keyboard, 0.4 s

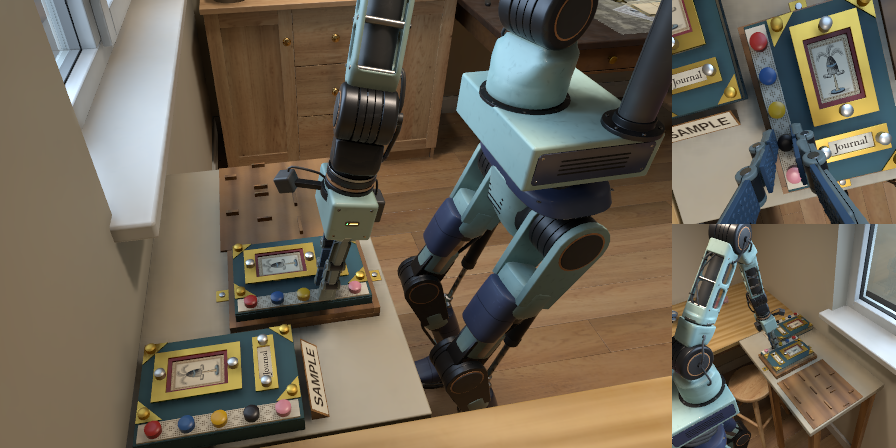R -15 568 535, -18 98 -3, -18 0 98, 18. Base. Camera 632, 0 65 76, 100 0 0

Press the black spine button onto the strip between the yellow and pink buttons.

> d1 r16 z15
